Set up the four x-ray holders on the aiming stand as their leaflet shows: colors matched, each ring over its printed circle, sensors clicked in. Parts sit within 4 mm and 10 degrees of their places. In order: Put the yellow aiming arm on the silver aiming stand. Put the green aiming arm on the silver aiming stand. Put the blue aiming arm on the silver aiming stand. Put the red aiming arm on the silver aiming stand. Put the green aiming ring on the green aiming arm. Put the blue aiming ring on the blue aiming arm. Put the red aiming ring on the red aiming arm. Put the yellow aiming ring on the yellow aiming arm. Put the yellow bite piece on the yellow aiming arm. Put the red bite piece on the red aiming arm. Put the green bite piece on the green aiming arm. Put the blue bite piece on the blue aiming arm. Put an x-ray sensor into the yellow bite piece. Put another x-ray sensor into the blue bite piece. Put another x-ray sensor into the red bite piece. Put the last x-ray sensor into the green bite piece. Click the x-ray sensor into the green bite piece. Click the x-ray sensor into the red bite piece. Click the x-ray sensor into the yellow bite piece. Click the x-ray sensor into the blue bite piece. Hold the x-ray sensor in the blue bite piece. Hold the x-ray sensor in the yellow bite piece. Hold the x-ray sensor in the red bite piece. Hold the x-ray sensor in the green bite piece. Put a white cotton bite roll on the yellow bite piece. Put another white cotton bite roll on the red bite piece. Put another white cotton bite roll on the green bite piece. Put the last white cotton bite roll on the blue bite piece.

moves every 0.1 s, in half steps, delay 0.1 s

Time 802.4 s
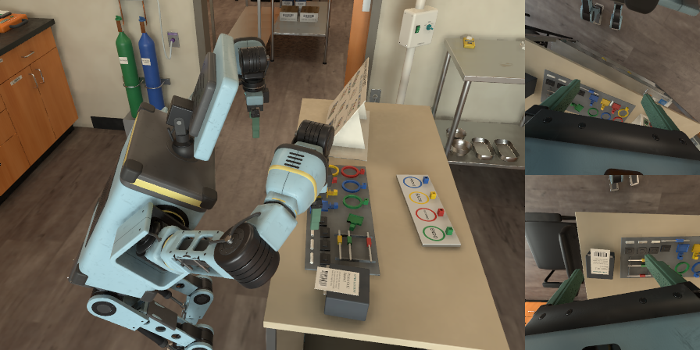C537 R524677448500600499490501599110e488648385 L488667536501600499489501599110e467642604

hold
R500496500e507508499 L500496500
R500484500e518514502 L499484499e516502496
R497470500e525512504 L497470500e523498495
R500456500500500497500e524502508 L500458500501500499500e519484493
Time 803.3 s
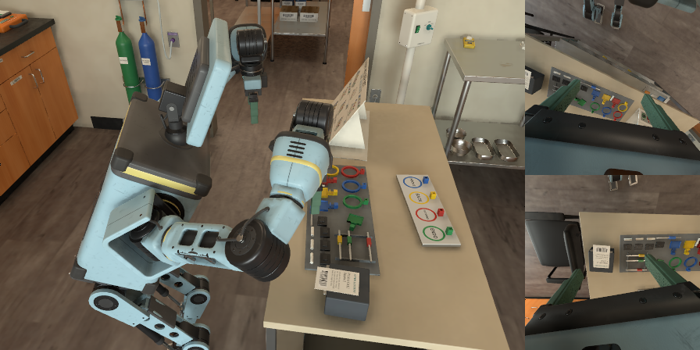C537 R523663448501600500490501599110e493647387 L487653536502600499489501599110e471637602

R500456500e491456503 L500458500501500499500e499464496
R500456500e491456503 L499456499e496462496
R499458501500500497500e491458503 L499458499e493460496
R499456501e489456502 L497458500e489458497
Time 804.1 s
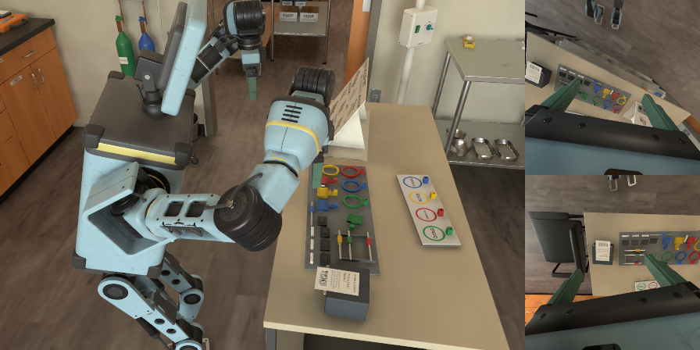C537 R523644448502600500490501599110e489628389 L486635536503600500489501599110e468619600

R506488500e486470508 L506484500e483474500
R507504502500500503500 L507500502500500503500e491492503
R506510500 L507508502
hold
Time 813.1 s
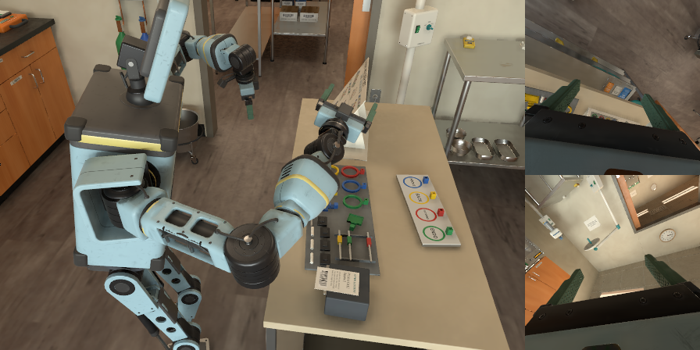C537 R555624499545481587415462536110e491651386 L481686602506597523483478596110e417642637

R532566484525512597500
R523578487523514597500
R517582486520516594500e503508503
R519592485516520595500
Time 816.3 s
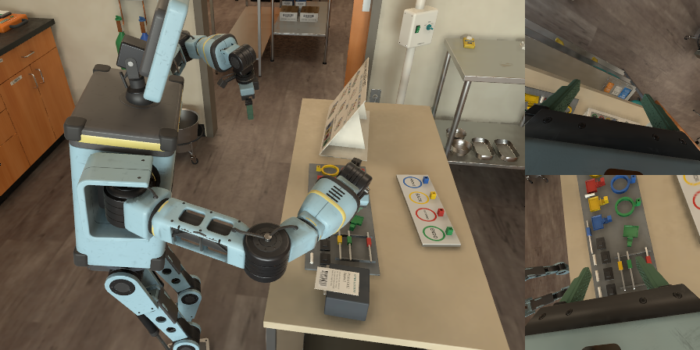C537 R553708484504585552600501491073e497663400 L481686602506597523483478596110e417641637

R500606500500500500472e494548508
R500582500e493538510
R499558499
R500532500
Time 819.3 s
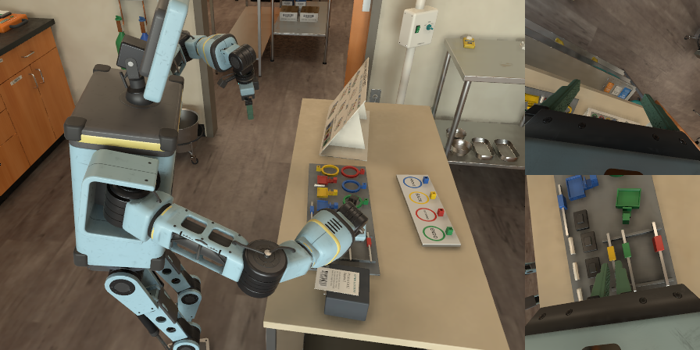C537 R554735479506587550599500489012e494676400 L481686602506597523483478596110e417641637

R500530500
R501518499
R500508500
hold
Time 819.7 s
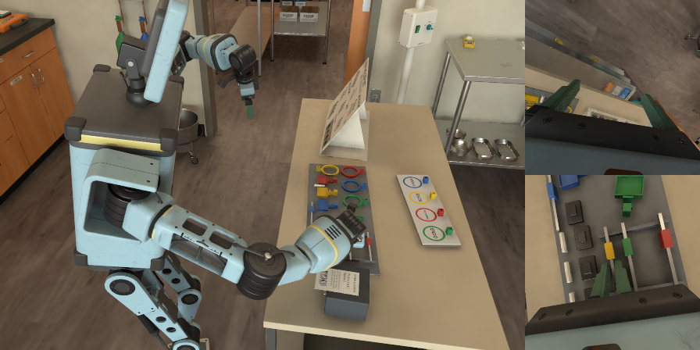C537 R555741478506587550599500489012e493679402 L481686602506597523483478596110e417641637

R499502501499500501488
hold
hold
hold
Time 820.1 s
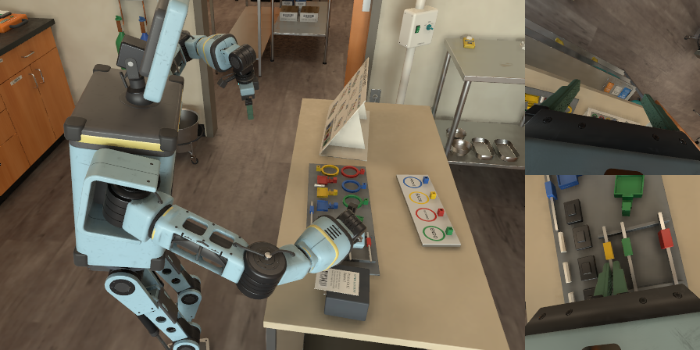C537 R555741479506587549599500489004e493679402 L481686602506597523483478596110e417641637

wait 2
R500490500
R500476500e503482492
R501458499e505474487
R501452499e503476489
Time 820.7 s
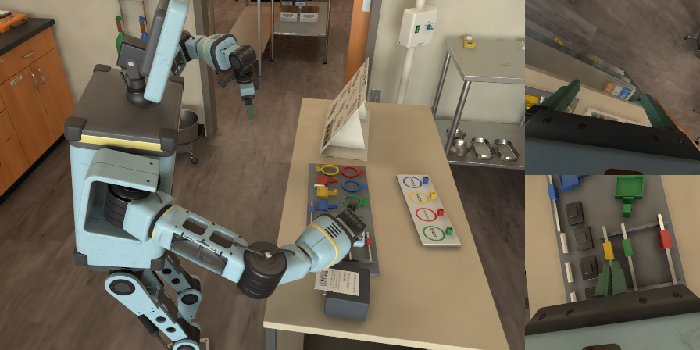C537 R554739479505587549599500489004e494677401 L481686602506597523483478596110e417642637

R501458499e500480492
R500474500
R500488500
hold
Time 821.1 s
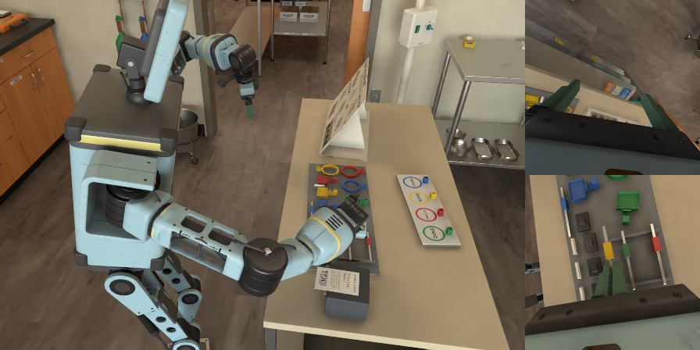C537 R554731478505587549599500489004e494673400 L481686602506597523483478596110e417641637

hold
hold
B501501500
B503504501
B506509502
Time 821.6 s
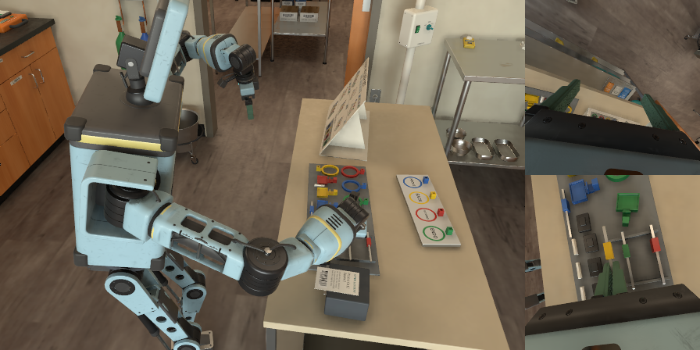C537 R555730479505587549599500489004e494673400 L481686603506597523483478596110e417641637

B509514503
B512518504
B515522505
B518526506
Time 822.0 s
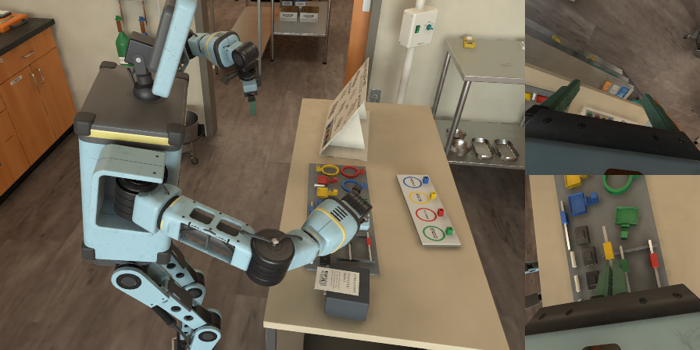C537 R558730485505587549599500490004e498673406 L483686609506597523482478596110e419641643

B520529507
B521531507
B523534507
B524536508
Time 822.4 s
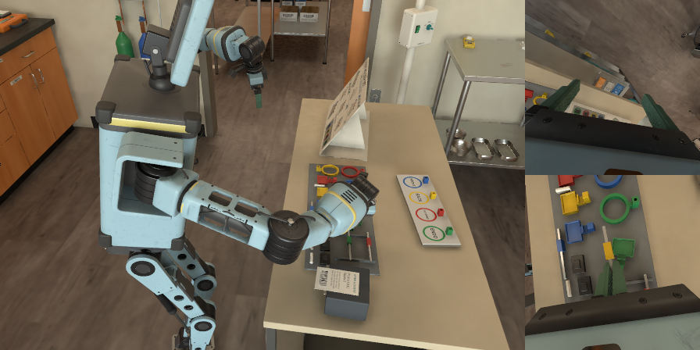C537 R566730504504587549600500492004e507673421 L488686626505597523480478595110e423641657

B525537509
B525537508
B525537508
R500500500 B525537508
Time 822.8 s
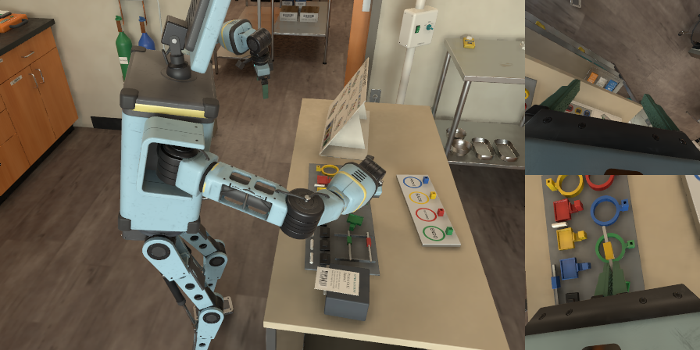C537 R575730525502587549600500495004e518673441 L494686645505597523477478595110e428642674

B525536508
B523534508
B522532508
B520529507
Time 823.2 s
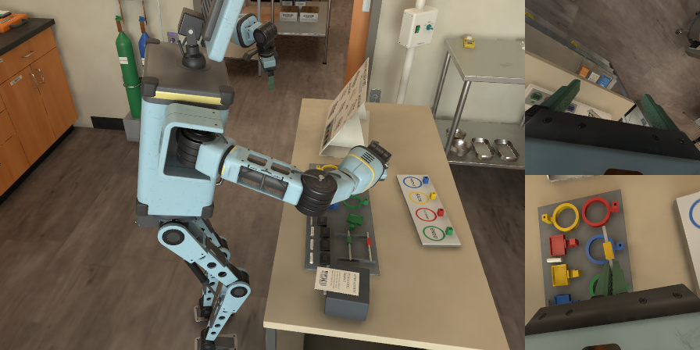C537 R583731547501587549600500497004e528673461 L499686664504597523475478594110e432642691

B518526506
B515523505
B512519504
B510514503
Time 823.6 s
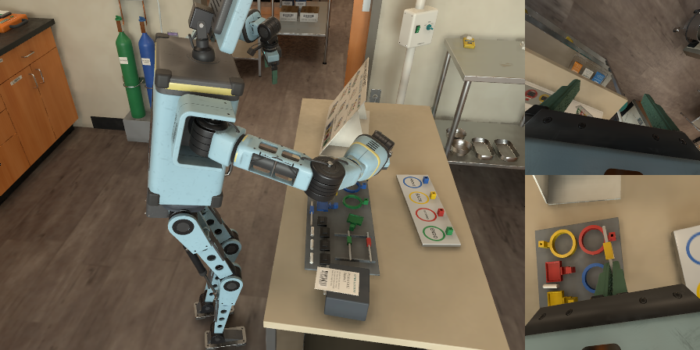C537 R588731561500587549600500499004e535673476 L502686677504597523473478594110e435642704

B507509502
B503505501
hold
hold
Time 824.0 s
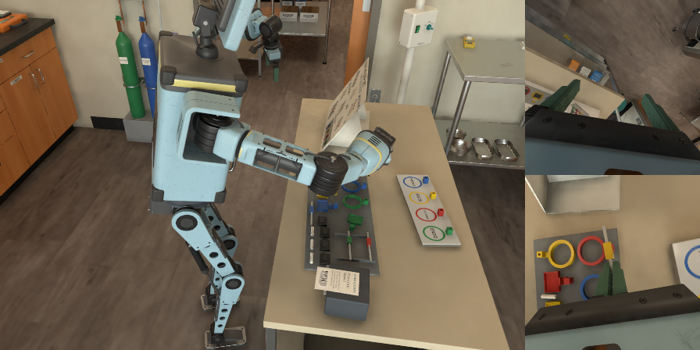C537 R590731566500587549600500499004e538673481 L503686682504597523473478594110e436642709

hold
hold
hold
hold
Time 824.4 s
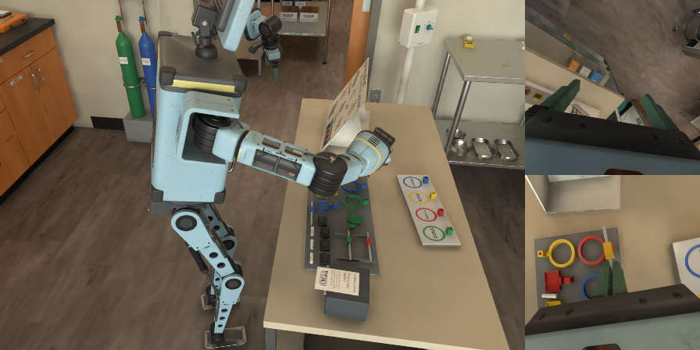C537 R589731566500587549600500499004e537673481 L503686681504597524473478594110e436641709

hold
R506494495494492500500
R516488488483484500500
R532484475469470496500
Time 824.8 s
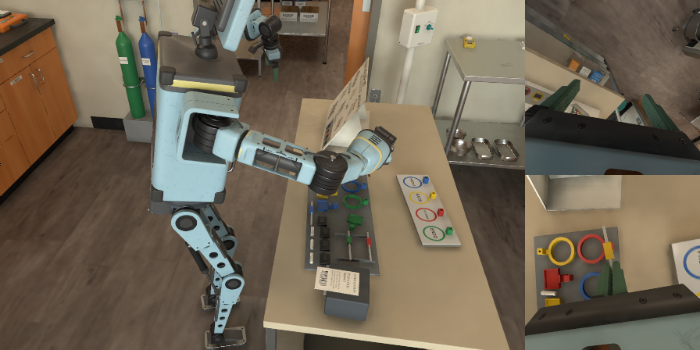C537 R590730565498588547600500503004e538672482 L503686681504597524473478594110e436642709

R545484463455456493500
R556484455447446487500
R565482452444442481500
R569480451446440474500
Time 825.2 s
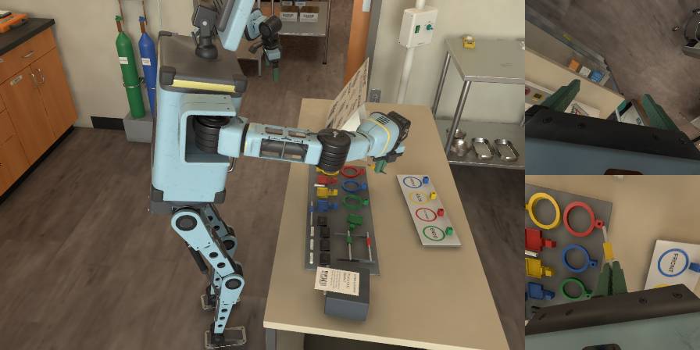C537 R600726557495599514593499536004e542665499 L503686681504597524473478594110e436641709

R572478451447438467500
R575478454452440460500
R578480457456440456500e503476489
R580480460462438451500e504474461
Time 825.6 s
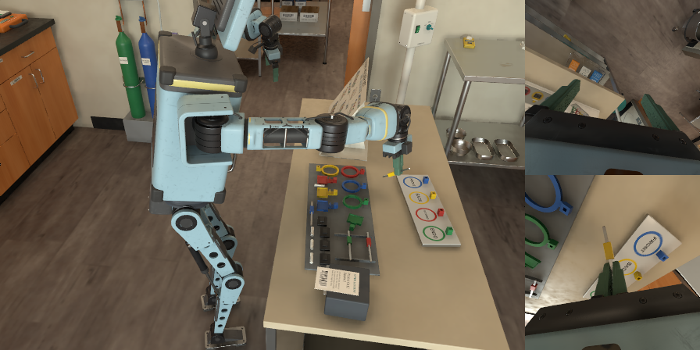C537 R616721547523595479568500573004e542659512 L503686681504597524473478594110e436641709

R580480463469438447500
R579478470476440446500
R573482472483444447500
R561484481490450452500
